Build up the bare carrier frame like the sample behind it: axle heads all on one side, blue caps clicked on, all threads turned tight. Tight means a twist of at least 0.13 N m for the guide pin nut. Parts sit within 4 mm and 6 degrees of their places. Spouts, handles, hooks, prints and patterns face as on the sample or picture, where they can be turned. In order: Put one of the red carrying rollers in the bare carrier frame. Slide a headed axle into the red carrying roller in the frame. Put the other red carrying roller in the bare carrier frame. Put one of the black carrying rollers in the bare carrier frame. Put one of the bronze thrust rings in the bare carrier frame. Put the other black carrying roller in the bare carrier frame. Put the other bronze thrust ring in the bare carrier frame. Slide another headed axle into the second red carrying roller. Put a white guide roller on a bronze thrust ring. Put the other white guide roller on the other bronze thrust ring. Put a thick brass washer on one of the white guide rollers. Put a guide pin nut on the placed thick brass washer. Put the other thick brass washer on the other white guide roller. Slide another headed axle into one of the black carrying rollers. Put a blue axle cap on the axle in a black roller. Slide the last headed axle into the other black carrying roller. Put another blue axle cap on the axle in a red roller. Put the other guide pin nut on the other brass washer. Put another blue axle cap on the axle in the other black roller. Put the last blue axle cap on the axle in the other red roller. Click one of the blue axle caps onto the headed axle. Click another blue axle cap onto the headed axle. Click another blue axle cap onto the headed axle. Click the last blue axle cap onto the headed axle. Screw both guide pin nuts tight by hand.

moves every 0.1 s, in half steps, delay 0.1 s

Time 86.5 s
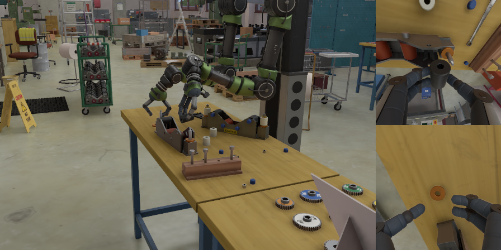C518 R460638714491600499599509514044t500469629i512530630m488530630e552591767 L497613628472590467544482412025t500522644i512480647m488480646e588591669

L497530508
hold
hold
hold
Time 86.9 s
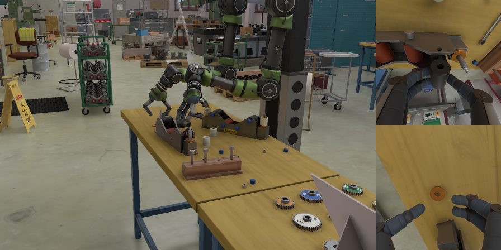C518 R460638714491600499599509515044t500469629i512530630m488530630e552591767 L495620630464587465544482412025t500522644i512480647m488480646e592592670

hold
Lt500481493i500518493m500517494
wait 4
R502500499 L501498497
hold
hold
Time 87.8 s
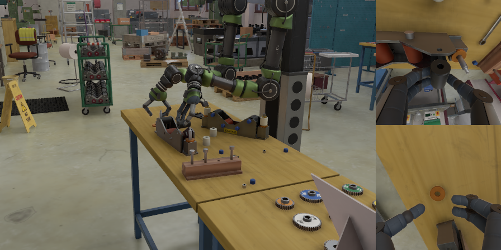C518 R460638713491600499599509515044t500469629i512530630m488530630e552591767 L495620630464587465544482412025t500522644i512480646m488480646e592592670

R502498499
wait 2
R499512503 L503502501499500503500
R497528504 L505504502498502505500
R495548504 L507510501
